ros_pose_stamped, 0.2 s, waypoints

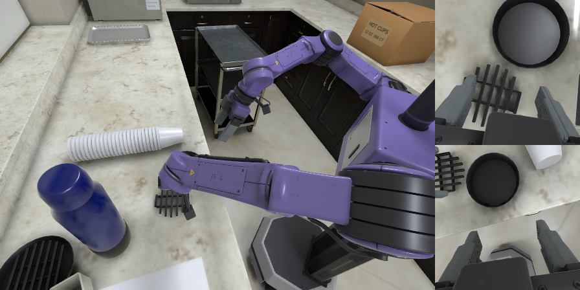R 520 161 154, 29 32 -90, 64 -77 -6, 77. L 543 367 74, 32 -29 -90, -76 -64 -6, 83. Camera 302 627 636, 29 -61 -74, -86 -50 7
right_pose: {position: {x: 0.5196, y: 0.1607, z: 0.1537}, orientation: {x: -0.920, y: -0.324, z: -0.195, w: 0.103}}
right_gripper: {position: 0.0770}
left_pose: {position: {x: 0.5428, y: 0.3671, z: 0.0739}, orientation: {x: 0.881, y: -0.417, z: 0.212, w: 0.064}}
left_gripper: {position: 0.0830}

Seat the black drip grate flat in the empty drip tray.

right_pose: {position: {x: 0.5441, y: 0.1959, z: 0.0969}, orientation: {x: -0.875, y: -0.398, z: -0.243, w: 0.127}}
left_pose: {position: {x: 0.5392, y: 0.4153, z: 0.0658}, orientation: {x: 0.850, y: -0.439, z: 0.260, w: 0.132}}
